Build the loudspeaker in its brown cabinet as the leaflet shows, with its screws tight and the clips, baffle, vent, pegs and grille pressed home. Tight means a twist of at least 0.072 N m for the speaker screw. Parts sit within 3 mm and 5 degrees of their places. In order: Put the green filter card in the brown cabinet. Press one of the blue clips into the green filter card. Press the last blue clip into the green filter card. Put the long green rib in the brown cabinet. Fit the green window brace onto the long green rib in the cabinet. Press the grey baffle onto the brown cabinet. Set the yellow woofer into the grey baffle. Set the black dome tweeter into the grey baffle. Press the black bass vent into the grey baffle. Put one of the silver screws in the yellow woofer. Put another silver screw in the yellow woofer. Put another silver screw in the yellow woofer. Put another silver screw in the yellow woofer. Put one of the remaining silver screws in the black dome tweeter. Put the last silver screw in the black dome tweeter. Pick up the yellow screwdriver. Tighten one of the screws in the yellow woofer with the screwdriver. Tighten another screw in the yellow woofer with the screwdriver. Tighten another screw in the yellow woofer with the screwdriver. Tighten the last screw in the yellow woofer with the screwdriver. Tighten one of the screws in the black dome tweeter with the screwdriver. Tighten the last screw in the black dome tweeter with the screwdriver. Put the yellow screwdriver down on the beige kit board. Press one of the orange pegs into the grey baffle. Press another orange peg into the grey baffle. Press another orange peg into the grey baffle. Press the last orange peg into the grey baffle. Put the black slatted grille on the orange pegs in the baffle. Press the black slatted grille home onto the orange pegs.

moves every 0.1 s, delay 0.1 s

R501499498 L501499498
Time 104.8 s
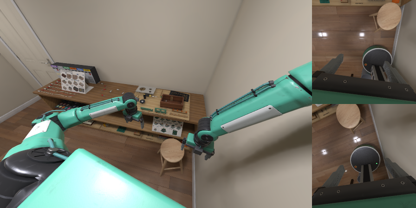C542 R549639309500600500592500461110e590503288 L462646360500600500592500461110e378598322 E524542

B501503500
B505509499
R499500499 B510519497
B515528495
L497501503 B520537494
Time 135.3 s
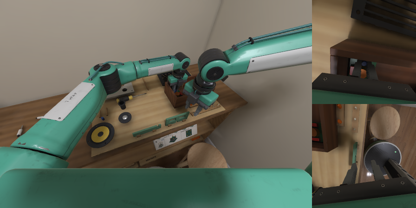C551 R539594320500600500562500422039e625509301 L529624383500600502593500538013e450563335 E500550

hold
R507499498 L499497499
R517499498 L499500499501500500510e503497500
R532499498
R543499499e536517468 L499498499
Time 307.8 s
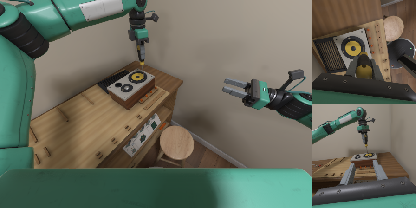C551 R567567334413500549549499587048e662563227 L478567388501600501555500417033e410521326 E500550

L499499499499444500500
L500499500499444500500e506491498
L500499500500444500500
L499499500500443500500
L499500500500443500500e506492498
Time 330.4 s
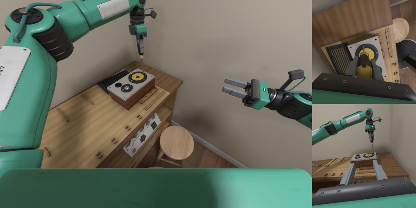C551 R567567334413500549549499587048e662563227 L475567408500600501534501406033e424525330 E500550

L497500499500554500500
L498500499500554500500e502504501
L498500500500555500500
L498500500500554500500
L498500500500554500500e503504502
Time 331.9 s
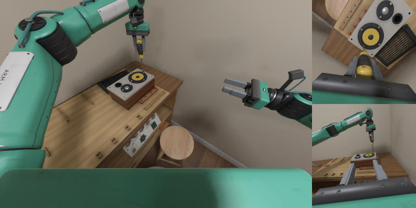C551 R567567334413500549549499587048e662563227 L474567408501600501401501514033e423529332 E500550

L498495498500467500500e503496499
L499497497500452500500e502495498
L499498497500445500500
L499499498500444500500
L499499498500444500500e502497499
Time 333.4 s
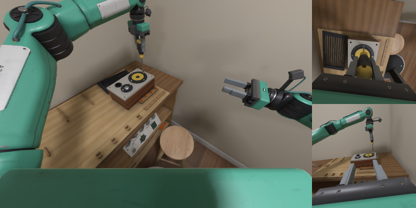C551 R567567333413500549549499587048e662563226 L475566408501600501576500435033e424523330 E500550

L499499500500444499500e506497499
L498499500500444500500
L499499500500444500500
L500500500500444500500e506497499
L498501500500444499500
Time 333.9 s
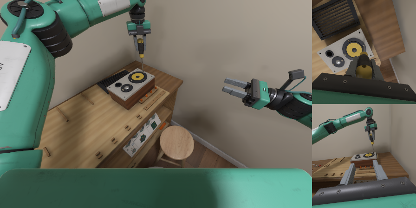C551 R567567333413500549549499587048e662563226 L475566408501600501592499539033e426521329 E500550

L498500499500444500500
L497501499500443500500e504497498
L498501499501443500500
L498501499501451500500
L499501499500490500500
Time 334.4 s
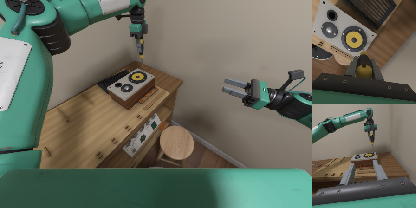C551 R567567334413500549549499587048e662563227 L475567409501600501514499599033e427519329 E500550

L499501499500531500500e502504502
L500501499500553500500
L500501498500558500500
L500501498500559499500e500507502
L499501498500559499500
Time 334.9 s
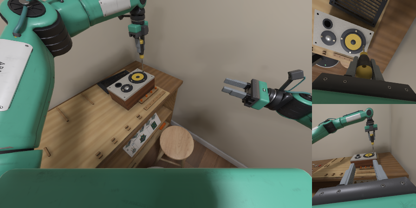C551 R567567334413500549549499587048e662563227 L475567409500600501554499584033e427520329 E500550

L499500498500559499500
L499500498500559500500e499506502
L499500498500559500500
L499500497501558500500
L499500498500557499500e499506501
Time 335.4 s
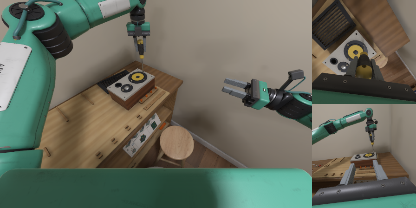C551 R567567334413500549549499587048e662563227 L475567408500600501600500495033e425523330 E500550

L498500498500558499500
L499500498500558500500
L499500498500558500500e500505500
L498500498500558500500
L498500498500558500500
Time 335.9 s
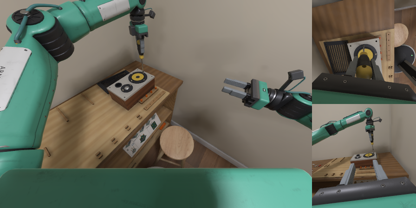C551 R567567334413500549549499587048e662563227 L475567408500600501546501411033e424525330 E500550

L497500499500557500500e501506502
L497500500500557499500
L498500500500558500500e502504501
L498500500500558500500
L499500500500557500500
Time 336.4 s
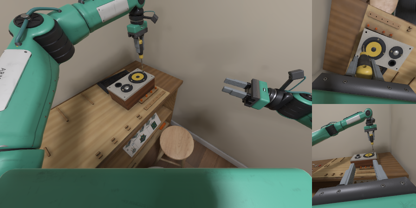C551 R567567334413500549549499587048e662563227 L474567408501600501446502416033e423527331 E500550

L498500500500557500500e502504500
L499500500501558500500
L499500500501554500500
L499500500500534500500
L499500499500514500500
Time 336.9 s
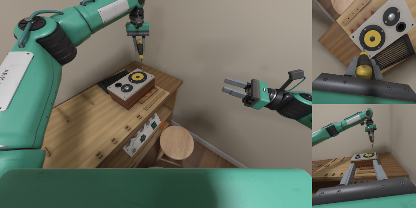C551 R567567334413500549549499587048e662563227 L474567408501600501400501502033e423529332 E500550

hold
L498500499
hold
L498500499500498500500
L499498499500492500500
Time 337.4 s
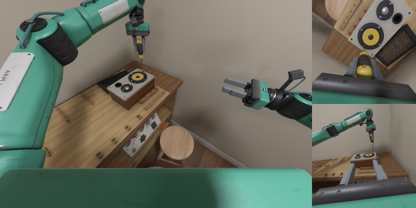C551 R567567334413500549549499587048e662563227 L474567408501600501401501515033e423529332 E500550

L499496498500484500500e504495499
L499495498501468500500e503494499
L499495497501453500500e502496500
L499498497500445500500e503498500
L499499498500444500500
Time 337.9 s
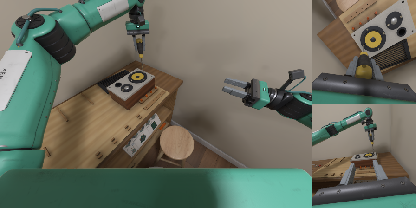C551 R567567333413500549549499587048e662563226 L474566408501600501404501471033e423527331 E500550

L499499498500444500500e504497500
L500499498500444499500
L500499497500444499500
L500499498500444500500e505496499
L500499498500443500500
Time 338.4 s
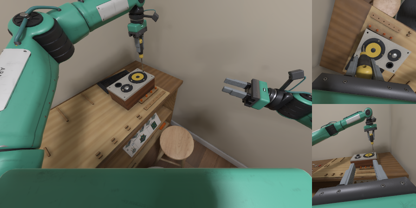C551 R567567333413500549549499587048e662563226 L475566408501600501474502403033e423526331 E500550

L500498498500443500500
L500499499500444499500e505497500
L500499500500444499500
L500498499500444500500
L500499499500444500500e506497500
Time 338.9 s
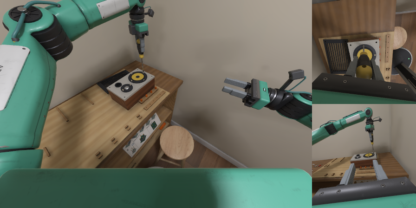C551 R567567333413500549549499587048e662563226 L475566408501600501569500427033e424523330 E500550

L499499500500444500500
L499499500500444499500e506496499
L499500499500444499500
L499499499500443499500
L499499500500443500500e506497499
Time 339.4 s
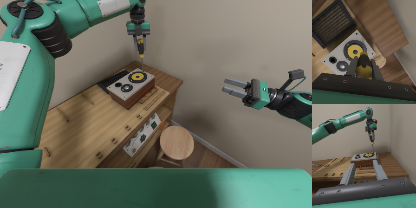C551 R567567333413500549549499587048e662563226 L475566408501600501598499520033e425521329 E500550

L499500500500444500500
L498500500500444500500
L498501499500444499500e504497499
L497502499500444499500
L498501499501451500500
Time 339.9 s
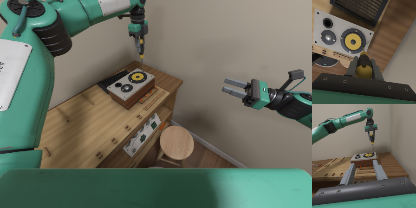C551 R567567333413500549549499587048e662563227 L475567409501600501534499594033e427519329 E500550

L499501499501489500500
L500501499500531500500e502504502
L500501499500553500500
L500501499500558500500
L500501498500559499500e499507502
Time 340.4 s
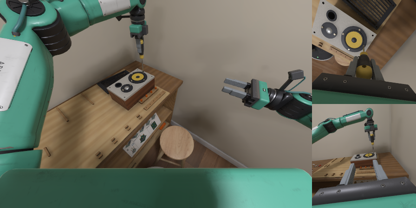C551 R567567334413500549549499587048e662563227 L475567409500600501535499594033e427520329 E500550

L499501498500559499500
L499501498501559499500
L499501498500559500500e499507501
L499501498500559500500
L499501498500559500500e500505501
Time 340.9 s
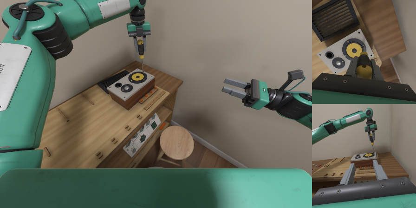C551 R567567334413500549549499587048e662563227 L475567408501600501599499517033e425522330 E500550

L499501498500559500500
L498501498500559500500
L498501498500559499500e499506502
L498501498500559499500
L498501498500559500500
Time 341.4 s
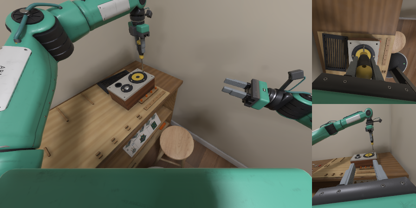C551 R567567334413500549549499587048e662563227 L475567408501600501564500423033e424524330 E500550

L498501499500559500500e501506502
L498501499500558500500
L498501499500558500500
L498501499500559500500e502506502
L497501500500559500500
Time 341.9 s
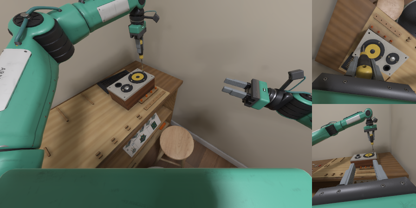C551 R567567334413500549549499587048e662563227 L475567408500600502466502406033e423527331 E500550

L498501500500559500500e503504502
L498501500500558500500
L499501500500558500500
L499501500500555500500e505503502
L499501500500536500500
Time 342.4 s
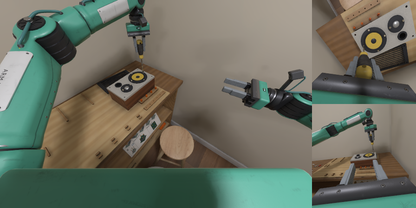C551 R567567334413500549549499587048e662563227 L474567408501600501402501482033e423529332 E500550

hold
L498501499500503500500
hold
hold
L499498499500493500500
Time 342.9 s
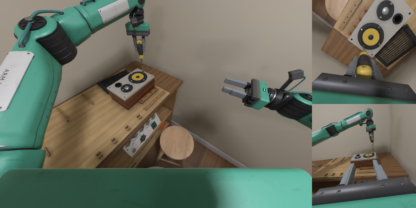C551 R567567334413500549549499587048e662563227 L474567408501600501401501514033e423528332 E500550

L499496499500484500500
L498495498500468500500
L498496497501453500500
L499498497501445500500e501497499
L499499497500444500500
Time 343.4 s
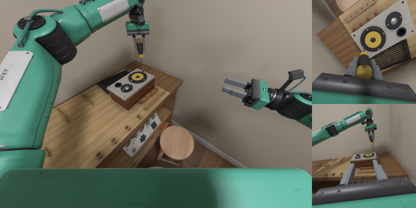C551 R567567333413500549549499587048e662563226 L474566408501600501402501481033e423528331 E500550

L500499497500444499500e503496500
L500499498500444499500
L500498498500444500500
L500499498500444500500e505497500
L500499498500444500500
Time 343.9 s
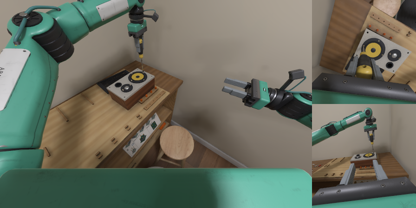C551 R567567333413500549549499587048e662563226 L475566408501600501474502403033e423526331 E500550

L500498499500444499500e504496499
L500499499500444499500
L500499499500443500500e506497500
L500499499500444500500
L500498499500444499500e506496500
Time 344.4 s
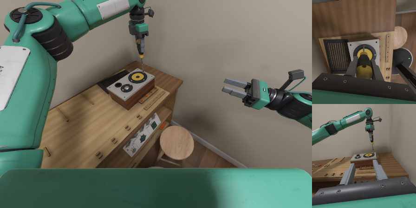C551 R567567333413500549549499587048e662563226 L475566408501600501561501420033e424524330 E500550

L499499500500444499500
L499499500500444500500
L499500500500443500500e507497500
L499500500500443500500
L499499499500444499500e505496499
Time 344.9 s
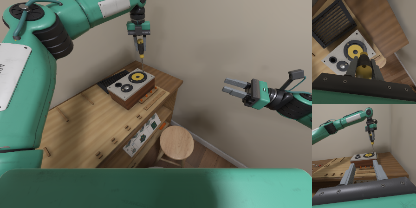C551 R567567333413500549549499587048e662563226 L475567408500600501598499520033e426522330 E500550

L498500499500444499500
L498501500500444500500
L498501500500444500500e505497499
L498501499501444500500
L498501499501451500500
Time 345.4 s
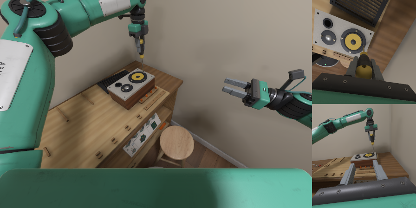C551 R567567333413500549549499587048e662563226 L475567409501600500534499594033e427520329 E500550

L499501499501489500500e502501500
L499501499500531500500
L500501499500554500500e501506502
L500501499500558500500
L500501498500559499500
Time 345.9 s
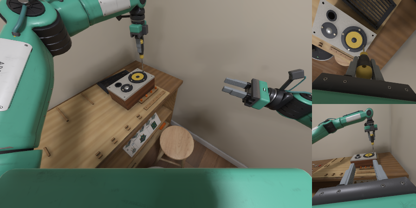C551 R567567334413500549549499587048e662563227 L475567409500600501535499594033e427520329 E500550

L499501498500559499500e498507502
L499501498500559499500
L499501498501559500500
L499501498501559500500e499506502
L499501498500559499500
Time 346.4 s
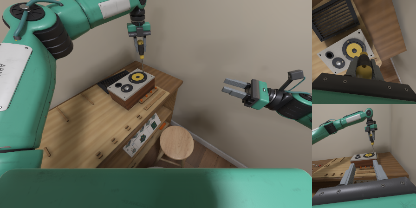C551 R567567334413500549549499587048e662563227 L475568408500600501599499516033e425523330 E500550

L499501498500559500500
L499501498500559500500e500505502
L498501498500558500500
L498501498500558499500
L498501498500559499500e500506502
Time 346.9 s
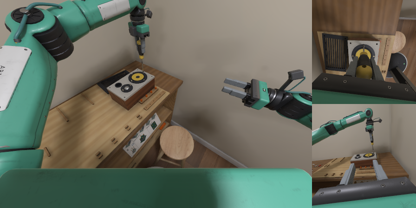C551 R567567334413500549549499587048e662563227 L475568408500600501564501423033e424525331 E500550

L498501499500559500500
L498501499500559500500
L498501499500558500500e501505502
L498501499500558500500
L498501500500559500500
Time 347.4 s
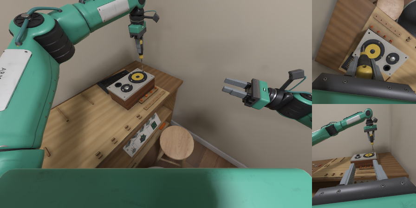C551 R567567334413500549549499587048e662563227 L475567408501600501466501406033e423527331 E500550

L498501500500559500500e503505502
L498501500500559500500
L499501500500559500500
L499501500500555500500e504504502
L499501500500535500500
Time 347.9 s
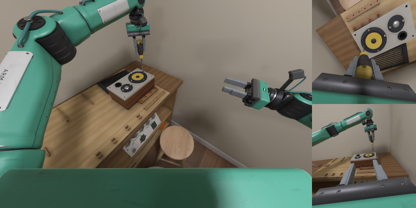C551 R567567334413500549549499587048e662563227 L474567408501600501402501482033e423529332 E500550

L498501499500514500500
hold
hold
L498498499500494500500
L498496499500484500500
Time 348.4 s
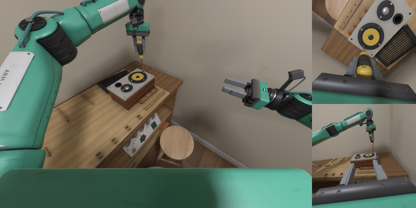C551 R567567334413500549549499587048e662563227 L474567408501600501401501513033e423529332 E500550

L499495498500468500500
L499496497501453500500e502496500
L499498497500446500500e501496498
L499498497500444500500
L500499498500444500500
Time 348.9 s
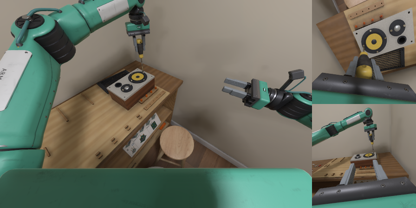C551 R567567333413500549549499587048e662563226 L474566408501600501412501452033e423527331 E500550

L500499498500444500500e503497499
L500499498500444499500
L500498498500444500500
L500499498500444500500e505497499
L500499498500444500500
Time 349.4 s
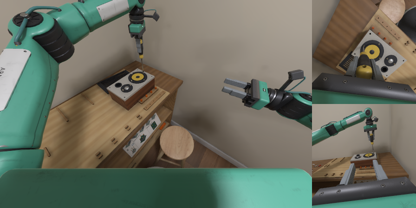C551 R567567333413500549549499587048e662563227 L475567408501600501494501400033e423526331 E500550

L500499499500443499500e504496499
L500499499500443499500
L499499499500444500500
L499499499500444500500e507496500
L500499500500444500500
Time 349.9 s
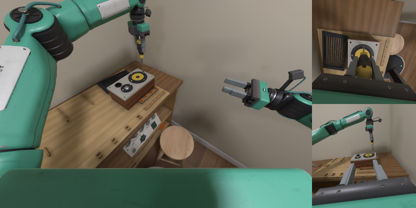C551 R567567333413500549549499587048e662563226 L475567408501600501582500442033e424524330 E500550

L500498500500444499500
L499499500500444499500e505497500
L498500500500443500500
L499500500500444500500
L499501499500444500500e505497499
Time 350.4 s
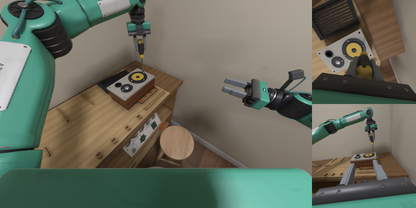C551 R567567333413500549549499587048e662563226 L475567408501600501592499540033e426521330 E500550

L498501499500444500500
L498500500501444500500
L498501500501444499500e503497499
L498501500501451499500
L499501499501489500500
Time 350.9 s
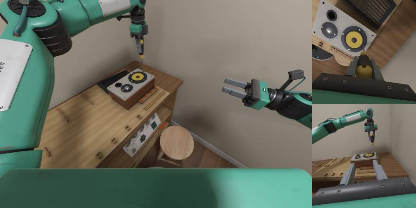C551 R567567334413500549549499587048e662563227 L475567409501600501525499597033e427520329 E500550

L500501499501531500500
L500501499501553500500e500506503
L499501499500558499500
L499501498500559499500e499506502
L499501498501559499500
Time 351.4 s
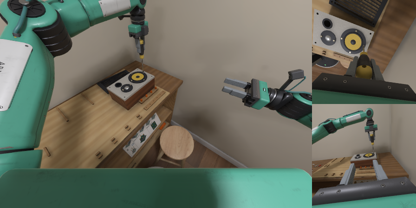C551 R567567334413500549549499587048e662563227 L475567409500600501554499584033e426521330 E500550

L500501498501559500500
L500501498500559500500e500507502
L499501498500559500500
L499501498500559499500e499505502
L498501498500559499500
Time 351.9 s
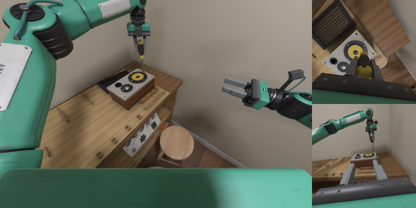C551 R567567334413500549549499587048e662563227 L475568408500600501600500496033e425523330 E500550

L499501498500559500500
L499501498500559500500e500507502
L498501498500558499500
L498501498500558499500e498505501
L498501499500559499500
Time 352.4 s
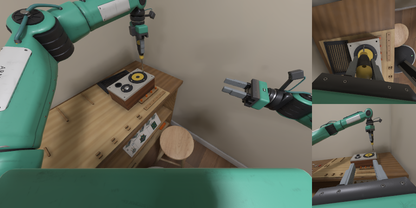C551 R567567334413500549549499587048e662563227 L475568408500600501547501412033e423525331 E500550

L498501499500559500500
L498501499500559500500e502506503
L498501500500559500500
L498501500500559500500e502504501
L498501500500558500500
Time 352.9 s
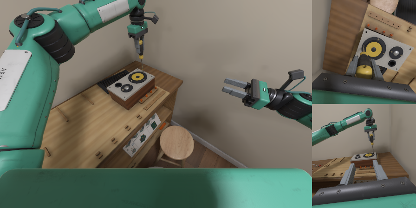C551 R567567334413500549549499587048e662563227 L475568408500600501447501415033e423527331 E500550

L498501500500559500500
L498500500500559500500e503505502
L498500500500555500500
L499500500500535500500
L499500499500514500500
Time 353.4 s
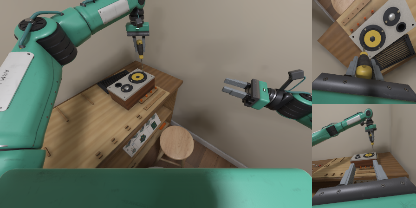C551 R567567334413500549549499587048e662563227 L474568408501600501400501502033e423529332 E500550

hold
hold
L498498499500493500500
L498496498500483500500
L498495498500467500500e502496498
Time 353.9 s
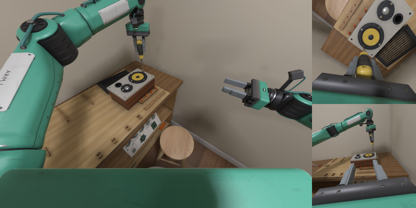C551 R567567334413500549549499587048e662563227 L474568408501600501401501511033e423530332 E500550

L499496497501453500500e502494499
L499497497501446500500e502495499
L499499497500444500500
L500499498500444499500e504498501
L500499498500444499500
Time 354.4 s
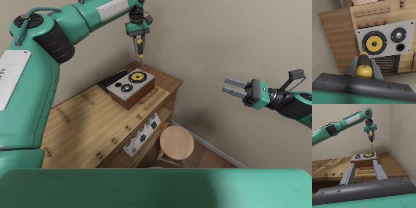C551 R567567333413500549549499587048e662563227 L474566408501600501424501435033e423527331 E500550

L500499498500444500500e504496499
L500499498500444500500
L501498498500444500500
L500499499500444499500e505497500
L499499499500444499500
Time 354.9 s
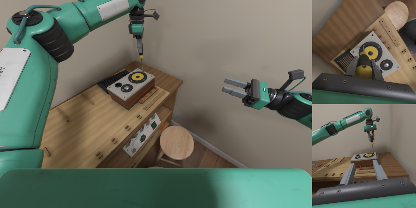C551 R567567333413500549549499587048e662563226 L475567407501600502514501401033e423526331 E500550

L500498499500444499500
L500499499500443500500e507497500
L500499499500443500500
L500498500500444500500
L499499500500444499500e506497500
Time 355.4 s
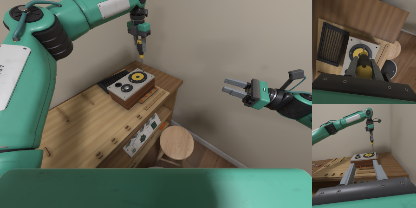C551 R567567333413500549549499587048e662563226 L475567408500600501592500461033e424523330 E500550

L499500500500444499500
L499500499500444500500
L499500499500444500500e506497500
L498501500500444500500
L498500500501444499500e503496499
